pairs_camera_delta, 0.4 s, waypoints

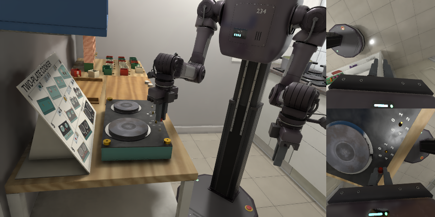R -9 34 883, -10 91 40, 74 -20 64, 14. L 349 157 706, -9 91 40, -28 36 -89, 15. Base. Camera 496, 10 -91 -40

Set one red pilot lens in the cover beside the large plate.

R: position x=+3 y=+5 z=-13 rotation rx=-0.2 ry=-0.2 rz=-0.1 grip=-14 | L: position x=+0 y=-1 z=+1 | base forward=+0 left=+0 turn_left=+0.0
